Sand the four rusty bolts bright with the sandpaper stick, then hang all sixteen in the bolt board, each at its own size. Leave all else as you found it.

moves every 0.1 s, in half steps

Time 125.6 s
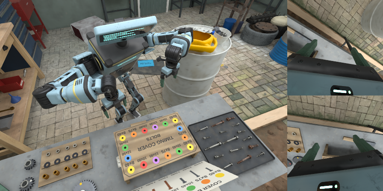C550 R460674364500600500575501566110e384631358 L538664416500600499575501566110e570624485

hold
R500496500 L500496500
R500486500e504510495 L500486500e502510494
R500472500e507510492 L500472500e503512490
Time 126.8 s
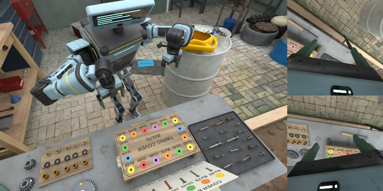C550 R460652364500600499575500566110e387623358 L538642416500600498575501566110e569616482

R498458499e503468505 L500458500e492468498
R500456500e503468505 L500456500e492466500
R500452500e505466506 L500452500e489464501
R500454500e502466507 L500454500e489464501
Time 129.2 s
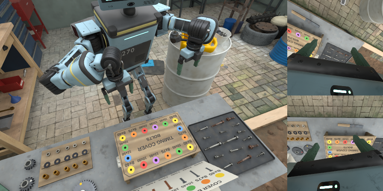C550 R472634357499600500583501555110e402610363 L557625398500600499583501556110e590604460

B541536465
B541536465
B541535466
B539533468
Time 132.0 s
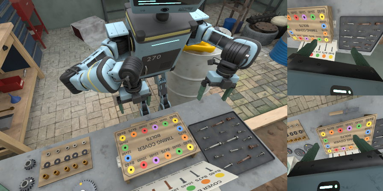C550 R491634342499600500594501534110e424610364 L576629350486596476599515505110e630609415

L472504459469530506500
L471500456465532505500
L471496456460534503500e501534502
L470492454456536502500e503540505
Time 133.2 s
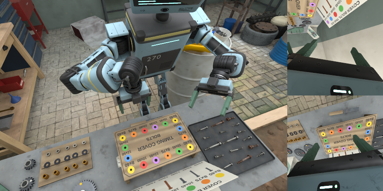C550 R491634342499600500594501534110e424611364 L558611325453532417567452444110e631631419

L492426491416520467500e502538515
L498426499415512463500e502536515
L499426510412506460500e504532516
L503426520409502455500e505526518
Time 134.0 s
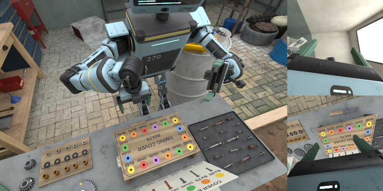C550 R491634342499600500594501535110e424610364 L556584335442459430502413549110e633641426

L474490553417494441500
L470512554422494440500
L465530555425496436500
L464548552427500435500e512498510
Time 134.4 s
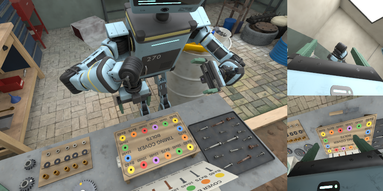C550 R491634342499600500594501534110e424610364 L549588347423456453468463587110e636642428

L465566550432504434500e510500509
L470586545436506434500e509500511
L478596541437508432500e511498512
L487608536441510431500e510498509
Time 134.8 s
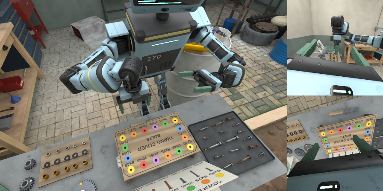C550 R491634342499600500594501534110e424610364 L544607356406483472469525592110e638642430

L497622530447514431500e512498510
L511626526453516432500e510496509
L525626522457518433500e510496509
L539626517461520434500e510496509
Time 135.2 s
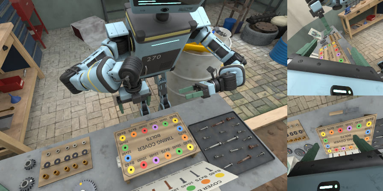C550 R491634342499600500594501534110e424610364 L546631361404519482497561579110e640642433

L550622515467520434500e508496509
L559616511473520436500e508494509
L570608510476522439500e508496507
L578600510482522441500e508498507
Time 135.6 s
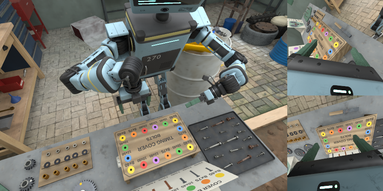C550 R491634342499600500594501535110e424610364 L559656363420558487540568562110e642641435

L583588509485520444500e507496506
L585576508488520447500e507496506
L586568511494518450500e505498506
L585558510497516453500e505498506
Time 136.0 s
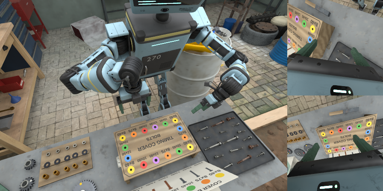C550 R491634342499600500594501534110e424611364 L577674366448585491572550548110e643641437

L583546509498516456500e505496506
L578538510501514461500e503498503
L574530511502512463500e503498505
L566524511503510468500e503498505
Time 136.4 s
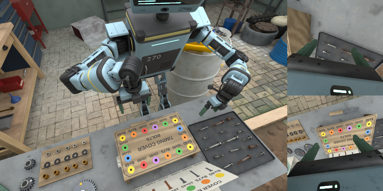C550 R491634342499600500594501535110e424610364 L596683368478597495590522539110e644641438

L557518510504508472500e503498503
L551514511503508476500e503500503
L544508507502506480500e503500503
L536506506503504484500e501500502
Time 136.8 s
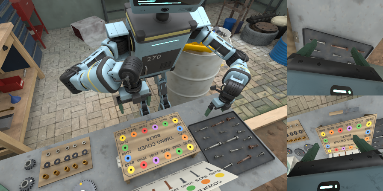C550 R491634342499600500594501534110e424610364 L607686370494600498594506534110e645640439

L527506506504504487500
L518502503503502490500
L510502503
hold
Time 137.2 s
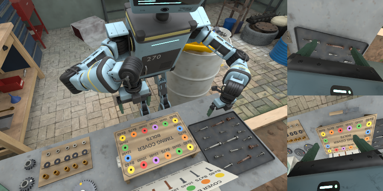C550 R491634342499600500594501534110e424610364 L610687371500600500594500533110e645640439

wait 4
L498500499
hold
hold
hold
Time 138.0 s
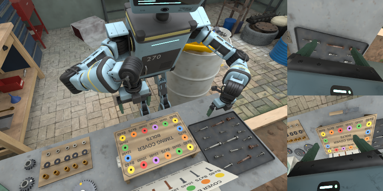C550 R491634342499600500594501534110e424610364 L610687371500600500594500533110e645640439

R496502507502508499500e490492505 L499510498
R491504516505516497500e478484512 L500522494500502500486
R482508526505526497500e465476521 L499540496
R475514536507532496500e454478528 L501550498
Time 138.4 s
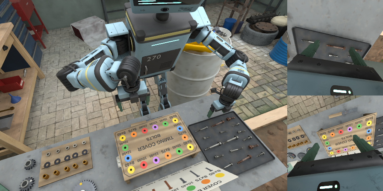C550 R489635345501600502597499524110e420607367 L610691370500600500595500533096e644642439

R474520540510536495500e451482534 L500544500
R476526541510536495462 L499530502
R477532537507536496500 L501512498
R479540536509536496500
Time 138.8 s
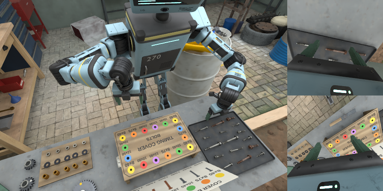C550 R483641354506600508600495496089e410606374 L610698370500600500595500533096e643644439

R483542530510536495500
R486546527510536495500 L500498500
R489548522509536496500
R493548519507536496500
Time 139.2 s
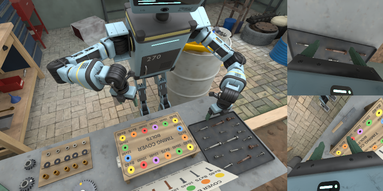C550 R480649359511599512596493472072e403610380 L610698370500600500595500533096e643644439

R493550517508536494500
R494552515510536495500
R497552512509536496500
R499552510507536496500
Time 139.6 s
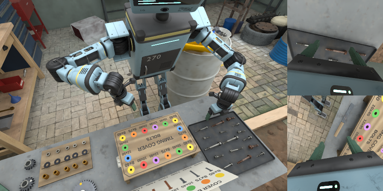C550 R479662363519597514582493444072e398613385 L610698370500600500595500533096e643644439

R502554509508536494500
R500554508508536494500
R500552506508536494500
R503554505509536496500
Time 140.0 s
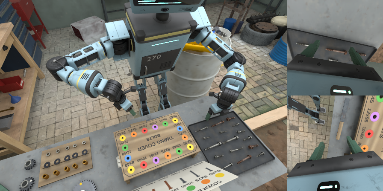C550 R479674365527595514563494423072e394615390 L610698370500600500595500533096e643644439

R503554503509536496500
R504554501508536494500
R504548501508536494500
R504540501507532496500
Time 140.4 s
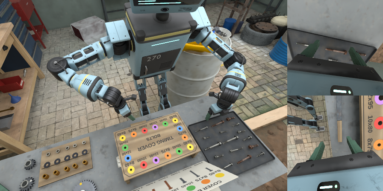C550 R480685365533593512540498408072e393617392 L610698370500600500595500533096e643644439

R502528499505524497500
R502518499502516499500
hold
hold
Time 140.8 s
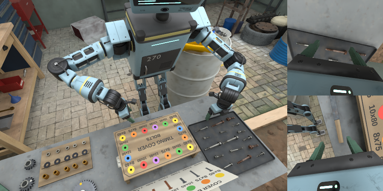C550 R480689365536593510528500404072e393618392 L610698370500600500595500533096e643644439

R500500500
hold
hold
R502528499 L502506494
R507558498e513516483 L501512490499498498500
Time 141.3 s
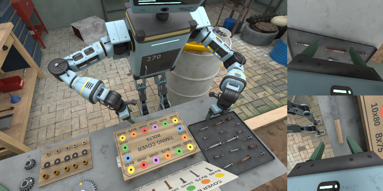C550 R481694365536593510528500404072e394619392 L610699369500600500594500533096e643644439

R511572499502502499500e519520478 L501522490
R511568497 L500526494500500500500
R506558500500500500500 L501528498
R504544501 L499530502
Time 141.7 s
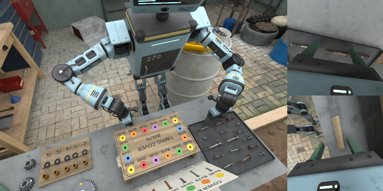C550 R482707365536593511528501404072e397624388 L610705368500600500594500533096e641646438

R502524501 L502522501
R502510501500500500460 L499518502
R502502501500500500460 L496510505
R500500500500500500460 L497506512
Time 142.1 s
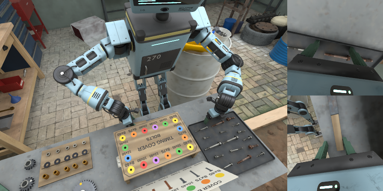C550 R483710365536593511528500404041e398626387 L610708369500600500594500533096e641648439

R500500500500500500460 L494500519
R500500500500500500467 L489500530
L485500544
L482500555
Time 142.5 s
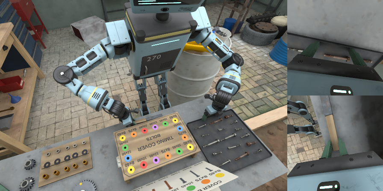C550 R483710365536593511528501404021e398625387 L608708375501600499594500533096e643648443

L480500561
L478500560
L478498560e513510533
L478498560
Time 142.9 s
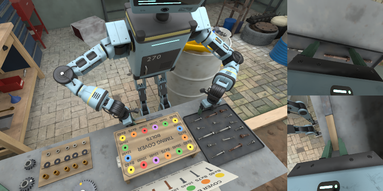C550 R483710365536593511528501404021e398626387 L604708387501600499594500533096e647650450

L478498560
L479498558
L479498558
L479498557
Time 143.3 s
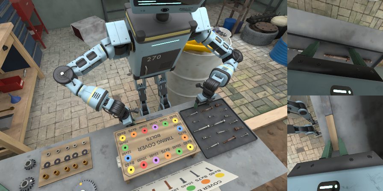C550 R483710365536593511528501404021e398626387 L600708398501600499594499534096e649650457

L483498551
L486498542
L490498528
L493498519
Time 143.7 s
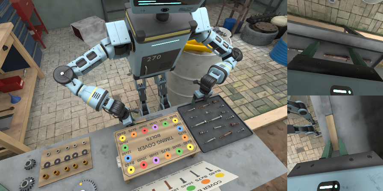C550 R483710365536593511528501404021e398626387 L597708405501600499594499533096e651650461

L496498507
L499498498
L501498496
L501500496
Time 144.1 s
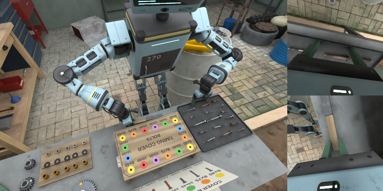C550 R483710365536593511528500404021e398626387 L597708405501600500594499533096e650650461

hold
hold
R500484500 L500490500
R500466500 L501480498
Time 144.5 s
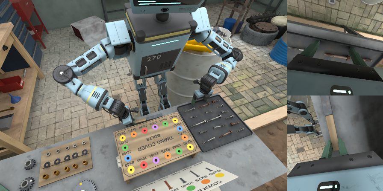C550 R483707365536593511528500404021e398625387 L597707405501600500594499533096e651650461

R501438496 L504464493500494500500
R504416493 L508452488500488500500
R508402486 L513446477500478500500
R512402481 L515450469500468500460
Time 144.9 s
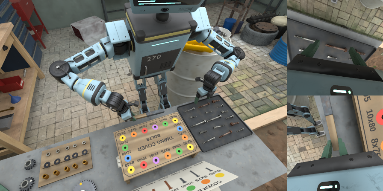C550 R484692363536593511528500404021e396620389 L599698402501600500591500542096e652647458

R521406471500498500500e512474481 L520456460500464500460
R529410458500496500500e524480467 L522462454500462500460
R537422444 L525468451500462500460
R544440434500496500500 L527474450500462500462
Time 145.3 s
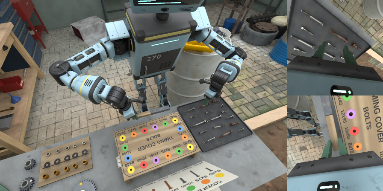C550 R491671353536593512530500405021e401616382 L604689392500600500573500568047e651645453

R551464423500496500500 L526480447500462500500
R556484416501496498500 L528482446500462500500
R556512416 L528486446501462498500
R552532421498498499500e570516454 L529490444501462498500
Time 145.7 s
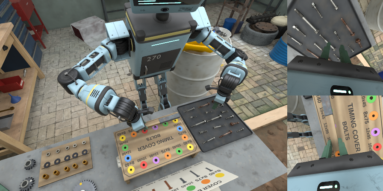C550 R503670335536593513532501405021e415618370 L610685380500600501550499586029e648643447

R542548435498498499500e561516463 L527494443498462499500
R530554453498498499500 L527498443498464499500
R516548473498498499500 L529500444498462499500
R507532490 L529504444500462500500
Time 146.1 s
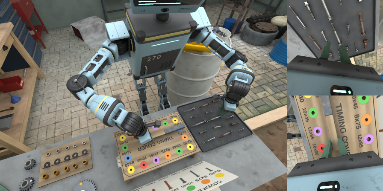C550 R508680327535593513534500406021e426622364 L617685368500600500524500597029e645643440

R501516498 L529508444500462500500
L526512445499464498500
L526516447499464498500
L528520448498462499500
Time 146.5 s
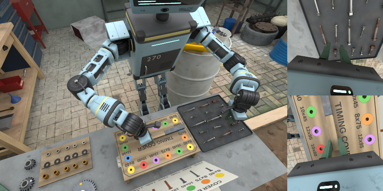C550 R508681327536593513534500406021e426623364 L622688356500600500496500600029e639642432

L527528450498462499500
L524534455501462498500
L516538465501464498500
L511538476498468499500
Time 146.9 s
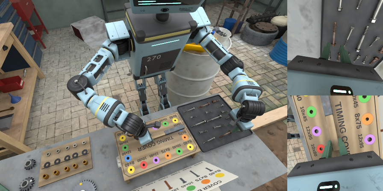C550 R508681327535593513534500406021e426623364 L627695347500600501468499595029e632641424

L508532488498476499500
L502520494498484499500
L501508498498492499500
L500502500
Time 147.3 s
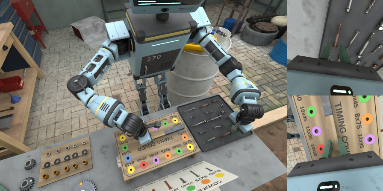C550 R508681327535593513534500406021e426623364 L627699346500600500459500591029e630643423

hold
hold
hold
L501514502
L501526504
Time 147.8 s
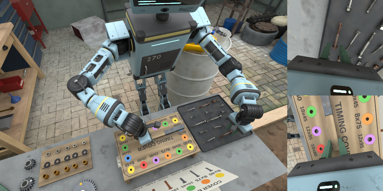C550 R508681327535593513534500406021e426623364 L628701346500600500459500591029e630643423

L500534506502498499500
L501534504
L501528502
L500520500
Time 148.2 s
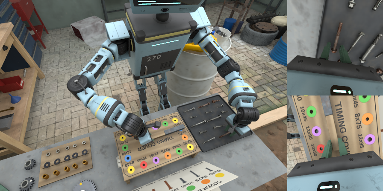C550 R508681327535593513534500406021e426623364 L628707347500600501458499591029e628646423

L500510500
L500506500
hold
L500500500500500500471
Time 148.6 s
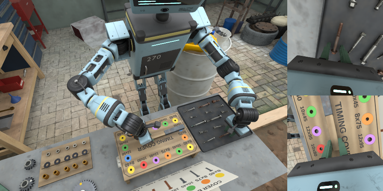C550 R508681327535593513534500406021e426623364 L628708347500600501458500591029e628646423

hold
hold
hold
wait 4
L500488500
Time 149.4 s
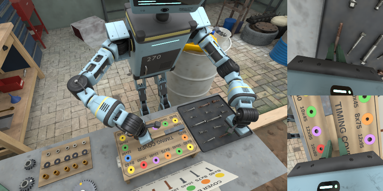C550 R508681327535593513534500406021e426623364 L628708347500600501458499591009e628646423

L498472499
L492446498499492504500
L482428499500484506500
L471418500502474509500e506484495
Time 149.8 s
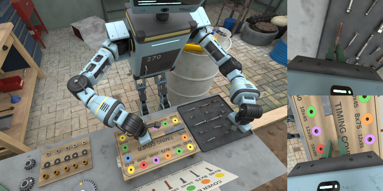C550 R508681327535593513534500406021e426623364 L627700347499600500454499589009e630643424

L461420499503468511500
L449426498502464513500
L438434497502464513500
L428442498502464513500
